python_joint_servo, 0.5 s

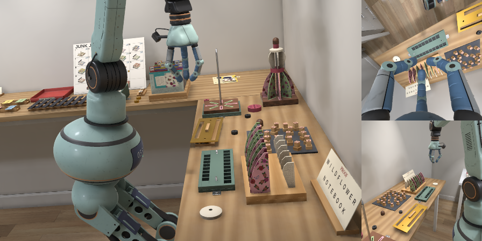R joints 44 3 98 6 73 -83, 306 -281 312, -1 -1 -100, 80 60 -1, 24, tips 0 -20 146, 17 10 146, -17 10 146. Torso joints 228. Base. Camera 525 -1549 604, -18 93 -31, 98 16 -11
arm.servo_j([0.768, 0.047, 1.709, 0.111, 1.266, -1.442])
arm.gripper.move(0.024)
arm.move_thumb(0.000, -0.020, 0.146)
arm.move_index(0.017, 0.010, 0.146)
arm.move_middle(-0.017, 0.010, 0.146)
torso.move(0.228)
base.move(0.000, 0.000, 0.000)

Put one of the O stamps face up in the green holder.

arm.servo_j([0.443, 0.247, 1.584, 0.085, 1.164, -0.553])
arm.move_thumb(0.000, -0.020, 0.147)
arm.move_index(0.017, 0.010, 0.147)
arm.move_middle(-0.017, 0.010, 0.147)
